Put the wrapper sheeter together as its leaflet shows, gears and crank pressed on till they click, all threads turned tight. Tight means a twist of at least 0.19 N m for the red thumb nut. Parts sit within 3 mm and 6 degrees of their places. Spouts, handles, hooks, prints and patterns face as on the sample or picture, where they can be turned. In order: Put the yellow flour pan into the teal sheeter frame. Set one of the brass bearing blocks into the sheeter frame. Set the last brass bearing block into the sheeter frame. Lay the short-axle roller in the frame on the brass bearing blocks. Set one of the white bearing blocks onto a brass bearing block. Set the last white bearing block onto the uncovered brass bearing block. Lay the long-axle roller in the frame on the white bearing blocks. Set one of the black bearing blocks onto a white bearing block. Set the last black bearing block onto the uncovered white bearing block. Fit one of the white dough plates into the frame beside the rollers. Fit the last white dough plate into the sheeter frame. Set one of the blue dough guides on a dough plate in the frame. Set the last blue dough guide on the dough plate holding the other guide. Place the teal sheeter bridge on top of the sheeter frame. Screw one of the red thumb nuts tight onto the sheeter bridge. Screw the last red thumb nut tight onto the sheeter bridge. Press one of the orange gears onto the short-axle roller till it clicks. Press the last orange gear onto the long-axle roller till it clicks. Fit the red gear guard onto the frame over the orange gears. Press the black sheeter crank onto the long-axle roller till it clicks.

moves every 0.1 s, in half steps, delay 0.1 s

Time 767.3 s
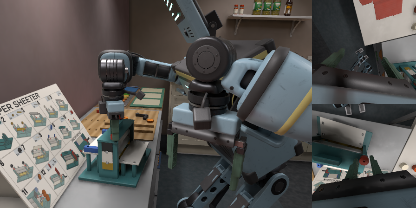C515 R471575418500600499551500414034e470523496 L526558344500600500414500551110e592534319

R500500500500440500500
R500500500500468500500
R500500500500488500500
hold
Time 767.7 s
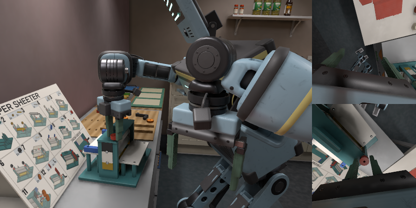C515 R471575418500600500579500438034e470524495 L526558344500600500414500551110e592534319

R500500500500500500491
hold
hold
R499500502500502500497
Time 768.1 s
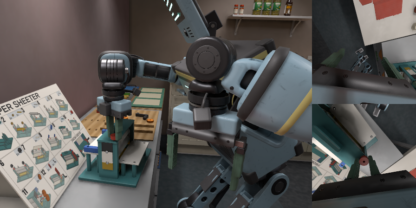C515 R471575418500600500579500439026e470524495 L526558344500600500414500551110e592534319

R500500500500506500500
R500500500500524500500
R500500500500546500500
R499500502500576500500e502486501 Le500502500
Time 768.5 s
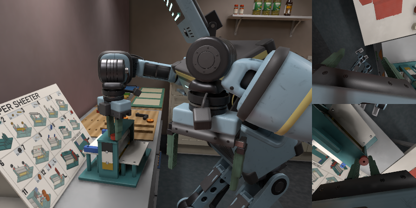C515 R471575418500600500574500433026e470524495 L526558344500600500414500551110e592534319

R499500502500598500500
R499500502502608501500
R499500502502610501500
R500500500500612500500
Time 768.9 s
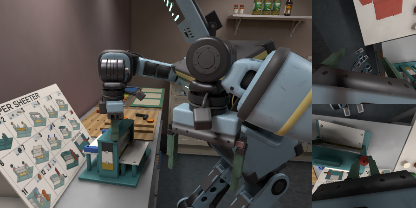C515 R471575418500600500506500400026e470521496 L526558344500600500414500551110e592534319

R499500502500612500500
R499500502501610498500e504484502
R499500502501610498500
R499500502502610501500
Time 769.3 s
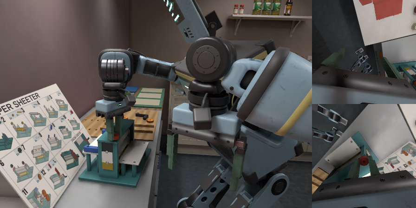C515 R471575418500600499438500421026e471519496 L526558344500600500414500551110e592535319

R499500502502610501500
R499500502503610499500
R499500502503610499500e508478497
R500500500502610501500
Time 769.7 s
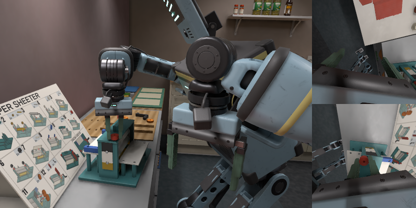C515 R471575418500600500400500502026e472515495 L526558344500600500414500551110e591535319

R500500500500610500500
R500500500500612500500
R499500502502612501500
R500500500503610499500e512474497
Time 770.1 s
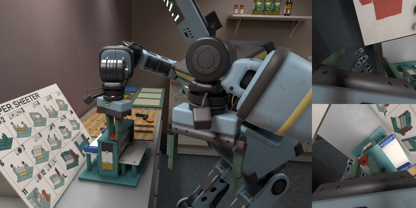C515 R471575418500600499434501575026e474511495 L526558344500600500414500551110e592534319

R500500500501610498500
R500500500500610500500
R500500500502610501500
R500500500502610501500
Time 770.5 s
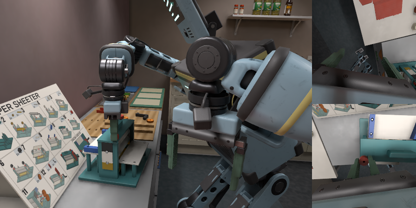C515 R471575418500600499501501600026e476507494 L526558344500600500414500551110e592534319

R500500500502610501500
R500500500503610499500
R500500500501606498500e519472492
R500500500500588500500
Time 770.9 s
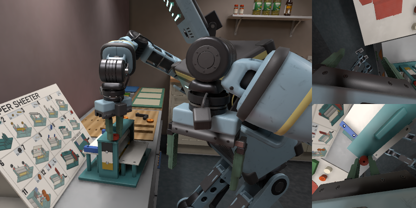C515 R471575418500600500574500567026e479502493 L526558344500600500414500551110e592534319

R500500500502564501500
R500500500502534501500
hold
hold
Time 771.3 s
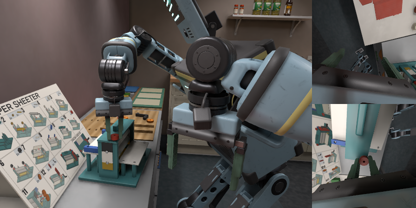C515 R471575418500600500597500524026e482498491 L526558344500600500414500551110e592534319

R500500500500500500508
hold
hold
hold
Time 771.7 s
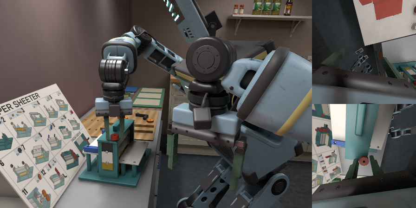C515 R471575418500600500597500524034e482498491 L526558344500600500414500551110e592534319

R500500500500496500500
R500500500500478500500
R500500500500454500500
R500500500500426500500
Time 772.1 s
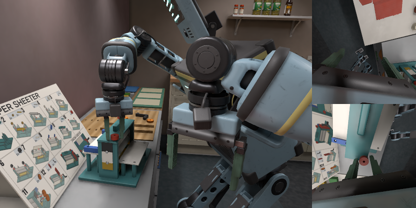C515 R471575418500600500594500535034e481498492 L526558344500600500414500551110e592534319

R500500500498404499500
R500500500498394499500
R500500500500392500500
R500500500500394500500
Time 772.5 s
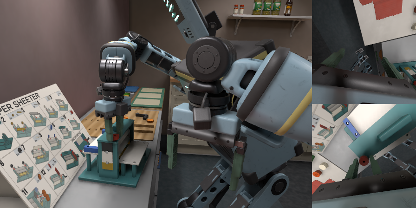C515 R471575418500600499548500588034e478503493 L526558344500600500414500551110e592534319

R500500500500394500500
R499500502498392499500
R500500500497392501500e491516505
R500502500499394502500
